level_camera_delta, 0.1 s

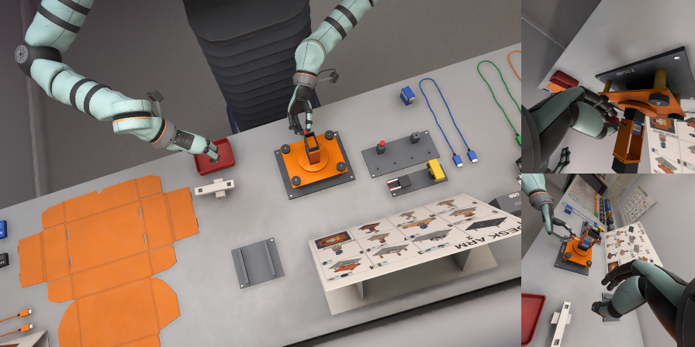R -268 883 370, 0 100 1, 96 0 -29, 32, tips 13 17 105, 21 61 105, 5 62 105. L -37 1021 482, 23 -2 -97, 76 -62 19, 6, tips 12 -30 104, 20 -49 105, 5 -48 105. Base. Camera 1124, -14 93 33, 99 15 0

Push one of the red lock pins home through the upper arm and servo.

R500500500500500500499t500500500i500499500m500500500 L500500500500500500494t500492498i499503499m501503499 B500500500
